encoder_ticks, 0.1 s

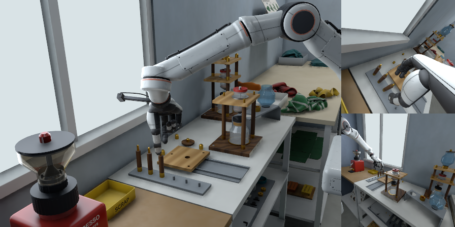R joints -31 44 71 -64 87 85, 703 235 143, 0 0 -100, 42 -91 0, 67, tips 22 22 177, 34 110 178, 9 111 178, -15 57 94, -30 56 84. Torso joints 531. Base. Camera 121 1099 593, 50 -81 -31, -86 -51 -5
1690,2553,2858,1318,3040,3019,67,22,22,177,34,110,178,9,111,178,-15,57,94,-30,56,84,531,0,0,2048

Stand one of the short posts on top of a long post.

1690,2558,2862,1319,3032,3029,60,22,26,177,34,105,178,9,106,178,-15,57,94,-30,56,84,531,0,0,2048
